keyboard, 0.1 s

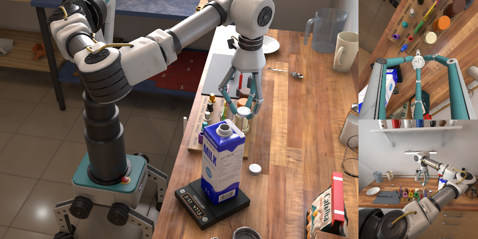R 176 713 909, 2 100 -1, 100 -2 -4, 32, tips 0 -22 198, 19 11 199, -20 12 199. Base. Camera 1770, 0 63 77, 100 0 0

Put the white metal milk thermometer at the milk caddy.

> f3 x15
